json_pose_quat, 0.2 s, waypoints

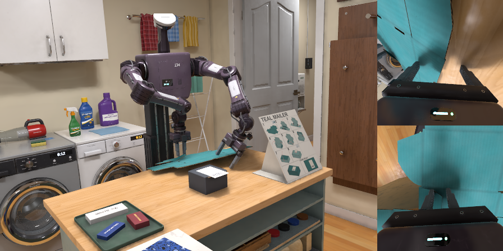R 237 -29 866, 0 0 -100, -2 100 0, 30. L 540 45 889, -35 -38 -86, 92 1 -38, 104. Base. Camera 1741 -858 1366, -84 50 -20, 52 85 -5
{"right": {"position": [0.237, -0.029, 0.866], "rotation": [0.002, 0.008, -1.000, 0.000], "gripper": 0.030}, "left": {"position": [0.540, 0.045, 0.889], "rotation": [0.000, 0.652, 0.709, -0.269], "gripper": 0.104}, "base": [0.000, 0.000, 0.000]}

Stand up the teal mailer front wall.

{"right": {"position": [0.237, -0.028, 0.860], "rotation": [0.002, 0.009, -1.000, 0.000]}, "left": {"position": [0.540, 0.046, 0.888], "rotation": [0.002, 0.652, 0.710, -0.267]}}
